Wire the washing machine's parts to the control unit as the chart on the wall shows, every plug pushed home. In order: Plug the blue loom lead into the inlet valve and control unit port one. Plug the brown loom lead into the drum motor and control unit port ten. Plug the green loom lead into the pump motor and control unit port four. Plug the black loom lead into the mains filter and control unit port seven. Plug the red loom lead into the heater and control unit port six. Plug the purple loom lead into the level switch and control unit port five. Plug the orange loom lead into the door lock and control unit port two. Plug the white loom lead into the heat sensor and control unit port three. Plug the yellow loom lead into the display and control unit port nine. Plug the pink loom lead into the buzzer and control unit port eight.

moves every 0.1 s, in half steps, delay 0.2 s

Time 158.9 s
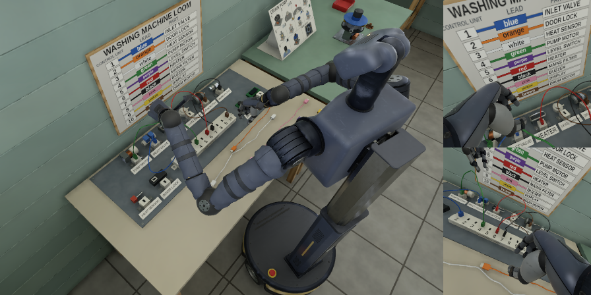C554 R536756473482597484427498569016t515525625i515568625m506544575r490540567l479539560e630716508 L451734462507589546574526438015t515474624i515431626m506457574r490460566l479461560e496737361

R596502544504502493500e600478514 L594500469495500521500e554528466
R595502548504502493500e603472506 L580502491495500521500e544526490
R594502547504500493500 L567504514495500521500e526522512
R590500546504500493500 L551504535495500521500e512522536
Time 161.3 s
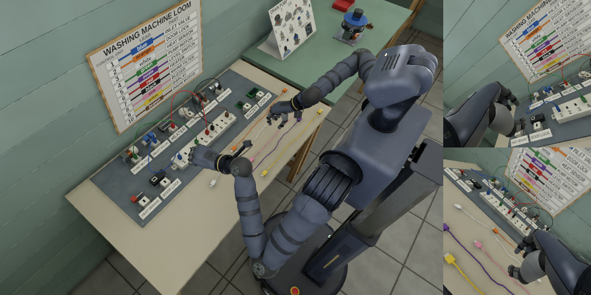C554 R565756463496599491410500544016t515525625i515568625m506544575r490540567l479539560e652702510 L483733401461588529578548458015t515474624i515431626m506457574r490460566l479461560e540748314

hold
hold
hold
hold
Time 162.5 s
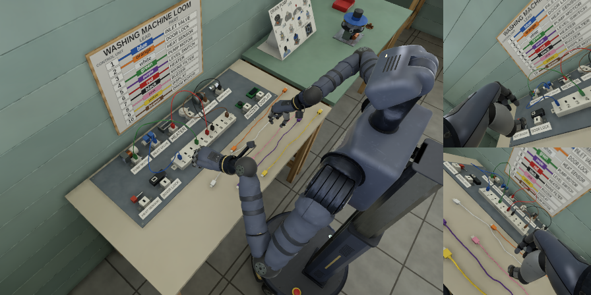C554 R569757469499600496410501544016t515525625i515568625m506544575r490540567l479539560e656700510 L487736403460589522578545456015t515474624i515431626m506457574r490460566l479461560e542750317

R560518568525508483500e540482495 L575552520466500504500
R560520560525508483500e534486494 L579554513468498505500
R561524554527508484500e529494492 L577556512468498505500
R565530547529508482500 L570558515466498504500
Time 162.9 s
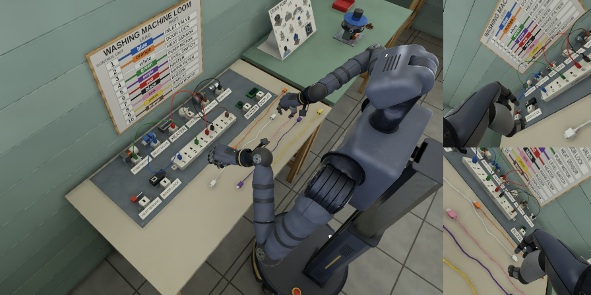C554 R583760485511598513413503549016t515525625i515568625m506544575r490540567l479539560e667696509 L502747408457590500576537447015t515474624i515431626m506457574r490460566l479461560e546755327

R560534541529508482500 L560560516464498504500
R554538540529508480500 L551562519462498505500e551516543
R545542536529508480500 L545564519462500505500e552514541
R536546531529508480500 L541564516464500504500
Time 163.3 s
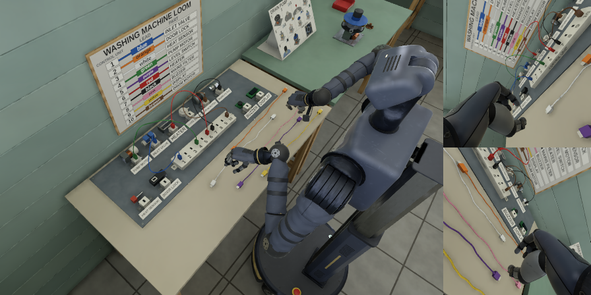C554 R597766496525591532417503555016t515525625i515568625m506544575r490540567l479539560e672696507 L517760410454586477576525440015t515474624i515431626m506457574r490460566l479461560e554758334

R528550527529508482500 L534566514464498504500
R521554524527508482500 L526568512466498504500
R516560518525508483500 L520570509470500505500
R514562512522506487500e454544493 L515568508474500504500
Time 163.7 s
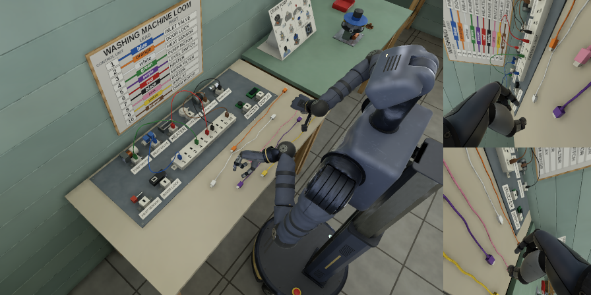C554 R606775505539578549421502561016t515525625i515568625m506544575r490540567l479539560e668703506 L526773413451574454576511436015t515474624i515431626m506457574r490460566l479461560e562761343

R509550506514504491500 L511556505484500500500
R503534505 L506538501494500501500
R502518500 L502520499498500500500
R500506498500500500500
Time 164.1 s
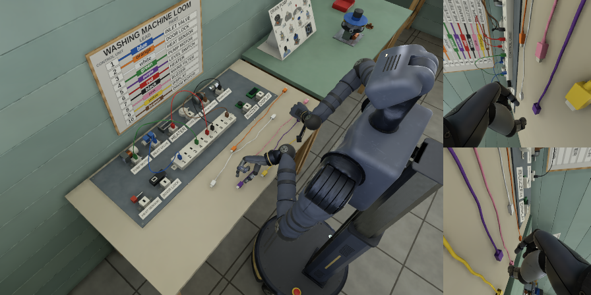C554 R609787508549565558424500565016t515525625i515568625m506544575r490540567l479539560e659712505 L529787415449562440576500435015t515474624i515431626m506457574r490460566l479461560e566761348

R500500500 L500500500
hold
hold
hold
R500506500t500501500 L499506498i500502500
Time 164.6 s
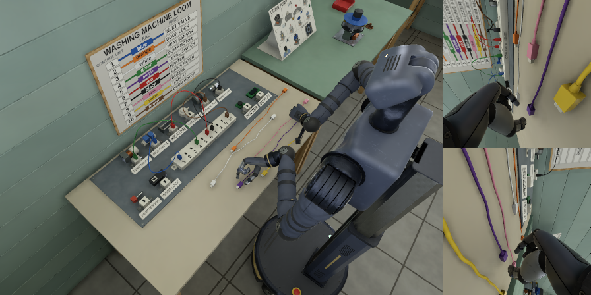C554 R609790508550565558424500565016t515525625i515568625m506544575r490540567l479539560e658713504 L530790415449561440576500435015t515474624i515431626m506457574r490460566l479461560e566761348

R500514500t500506499i500495499m500500499r500500498l500500499 L499514498t500495499i501506499m500500499r500500499l500500499
R498520500500498498500t500501500i499500500r500500499l500499500 L499522498t499500500i500501500m500499500r499500500l501500500
R499522498i499500500l500500501 L500524500502500500500t500500501i499500500r500500501
R500522498l500500501 L500522500i500499500m500500501r500500501l500500501
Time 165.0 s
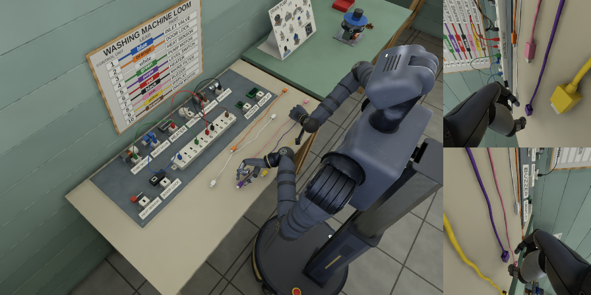C554 R609792508550564558424500565011t515528624i515566625m506544574r490540566l479539559e658714504 L530792414449561440576500435011t515472624i515435625m506457573r490460565l479461559e566761348

R500518498m500500501 L500518498
R500512500 L500514498
R500508500 L500508500t500500499
L500504500
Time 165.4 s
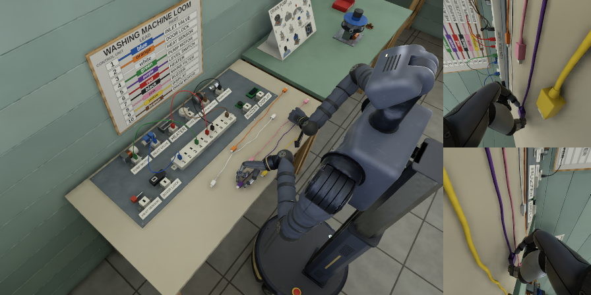C554 R609796508550564559423501564013t515527625i515567625m506544574r490540566l478539560e657716503 L530796414449562440576500435013t515473625i516434625m506457574r490460566l479461560e567761347

hold
Li499499500
hold
Rt500505500i500497500 Lt501497500i500502500r500500499l500500499
Rt500506500i500496500 Lt501493499i501507499m500500497r500500497l500500497
Ri500495500 Lt501492498i501508498l501500497
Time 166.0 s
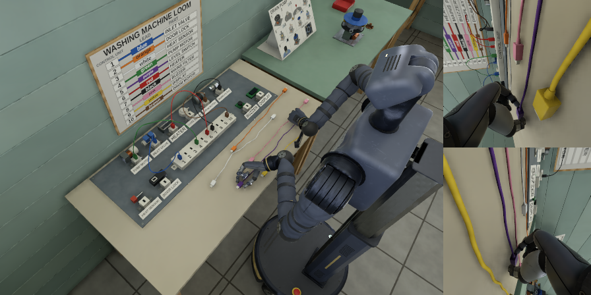C554 R609797508550564559423501564013t515527625i515567625m506544575r490540566l478539560e657717503 L530797414449562440576500435013t514473624i515433625m506457574r490460566l479461560e567761347

Rt500505500i500495500 Lt501493498i501507498m500500497r500500497
Rt500505500i500495500 Lt501495499i501505499m500500497r500500497l501499497
Rt501505499i501496499m500500499l501500499 Lm500500497r500500497
Rt502511496i502489496m500500497r500500498l501500498 Lm500500497r500500497l500500498
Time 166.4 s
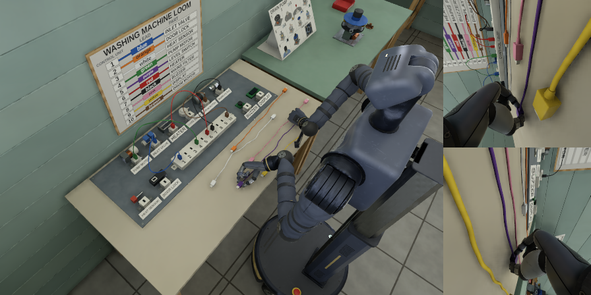C554 R609797508550564559423501564006t515532625i515563626m506544575r490540566l478539560e657717503 L530797414449562440576500435005t515468623i516438624m507457571r490460563l479461557e567761347

Rt502518493i503483493r500500497l501500497 Lt501494499i501506498m500500497r500500497l500500498
Ri503483493m500500497r500500497 Lt500496499i500505499m500500497l500500498
Rt502519493i503482494m500500497r500500497l501500497 Lt501494498i501506498m500500497r500499498l500499498
Rm500500497r500500497 Lt501496499i501504499m500500497r500499498l500499498
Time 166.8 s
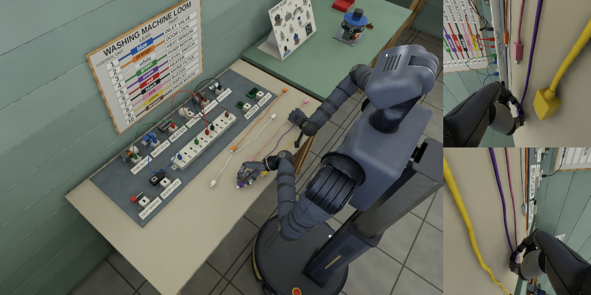C554 R609797508550564559423500564004t515534624i516561625m506544572r490540563l479539557e657717503 L530797414449562440576501435005t515468623i516439624m507457567r490460559l479460554e567761347

Rm500500497r500500497l500500498 Lt501495499i501506499m500499498
Rm500500497r500501497l500500498 Lt501494499i501507498r500499499l500499499
L500500500t501491498i501510497m500499499
R498486500m500500497r500501497l500501498 L500490502t501493498i501508498r499498499e493500504
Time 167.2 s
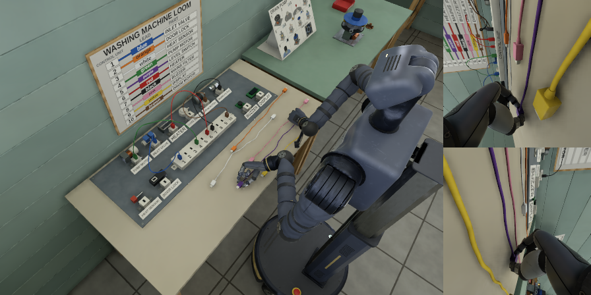C554 R609797508550564559423500564004t515534624i516561625m506544568r490540560l479539555e657717503 L530797414449562440576501435005t515468623i516439625m507456563r490459557l478459551e567761347

R497466497500500502500 L503478505t501495499i501505499e491500504
R493440494494504507500t502518494m500500497r500501498l500501498 L505460505505502495500
R494418492489508510500e527454517 L508442508513504491500t500494499i501507498
R494404492486512515500e533446516 L508434508517506488500
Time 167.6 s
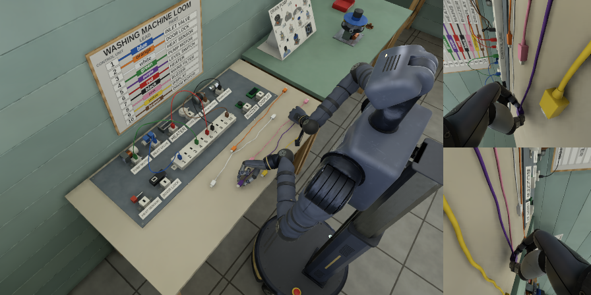C554 R609792508549565558424500564004t515534624i516561626m506544565r490541557l478540552e657715504 L530794415449562441576500435006t515468624i516439625m507455563r490457556l478458551e566761348

R494400492481514520500m500501499r499502499l500501499e542442512 L507432506523506483500
R493402496478516522500 L505430505525508481500
R492402500476516521500 L502430509527508480500t501492498i501508498
R487402509476516523500 L497434512527508480500t501490497i501510497
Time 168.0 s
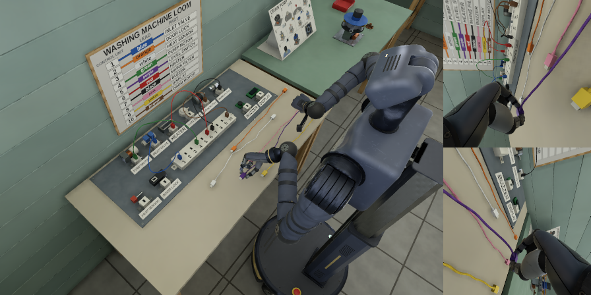C554 R607771506544578545430499571004t515534624i516561626m506545563r490543556l478541551e665704507 L532780417455576453573502432005t515468624i516439625m507455563r490457556l478458551e565761346

R484402517476516523500 L493440513525510481500t501492498i501508498
R483406521476516523500 L489446520525510481500t501493498i501507498
R478412523478518523500 L483454527527508480500
R467424527478518522500 L480466538527508480500e485498519
